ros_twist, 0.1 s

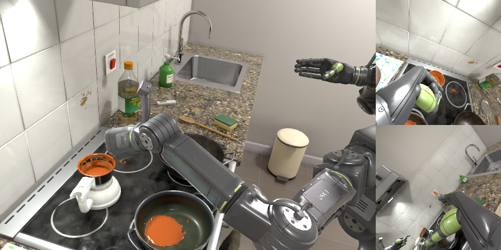R 351 38 1313, 11 99 -7, 99 -11 1, 96, tips 15 -12 123, 21 106 124, 4 106 125, -13 107 122, -28 104 102. L 397 646 1171, 67 -47 -58, -41 -88 24, 0, tips 21 -44 81, 17 -48 124, 6 -44 74, -10 -40 66, -22 -39 60. Camera -247 886 1641, 71 -47 -52, -50 -86 10

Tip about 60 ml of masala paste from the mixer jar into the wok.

right_twist: {linear: {x: 0.000, y: 0.000, z: 0.000}, angular: {x: 0.00, y: 0.00, z: 0.00}}
right_gripper: {position: 0.096}
right_thumb: {thumb_x: 0.000, thumb_y: 0.000, thumb_z: 0.000}
right_index: {index_x: 0.000, index_y: 0.000, index_z: 0.000}
right_middle: {middle_x: 0.000, middle_y: 0.000, middle_z: 0.000}
right_ring: {ring_x: 0.000, ring_y: 0.000, ring_z: 0.000}
right_little: {little_x: 0.000, little_y: 0.000, little_z: 0.000}
left_twist: {linear: {x: -0.028, y: 0.112, z: -0.169}, angular: {x: 0.23, y: -0.19, z: -0.15}}
left_gripper: {position: 0.000}
left_thumb: {thumb_x: 0.000, thumb_y: 0.000, thumb_z: 0.000}
left_index: {index_x: 0.000, index_y: 0.000, index_z: 0.000}
left_middle: {middle_x: 0.000, middle_y: 0.000, middle_z: 0.000}
left_ring: {ring_x: 0.000, ring_y: 0.000, ring_z: 0.000}
left_little: {little_x: 0.000, little_y: 0.000, little_z: 0.000}
